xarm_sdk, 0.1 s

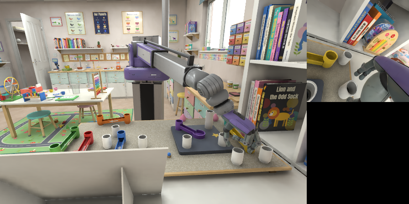R 730 515 101, 0 0 -100, 34 94 0, 50, tips 14 15 122, 24 79 123, 6 80 123, -9 31 79, -18 32 70. Base. Camera 1247 318 415, -94 -18 -30, -18 98 -2
arm.set_servo_cartesian([730.1, 514.8, 100.9, -179.9, -0.1, 160.0])
arm.set_gripper_position(454)
arm.move_thumb(14.5, 14.9, 122.0)
arm.move_index(24.1, 79.5, 123.5)
arm.move_middle(6.1, 79.9, 123.3)
arm.move_ring(-8.6, 31.4, 78.7)
arm.move_little(-18.1, 32.4, 70.2)
base.move(0.0, 0.0, 0.0)

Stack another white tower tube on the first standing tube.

arm.set_servo_cartesian([729.3, 514.9, 86.2, -179.9, -0.1, 160.0])
arm.set_gripper_position(435)
arm.move_thumb(15.5, 17.9, 122.0)
arm.move_index(24.1, 81.6, 123.5)
arm.move_middle(6.1, 76.9, 123.3)
arm.move_ring(-8.6, 30.6, 77.6)
arm.move_little(-17.9, 32.6, 70.6)
base.move(-0.1, 0.2, 0.0)
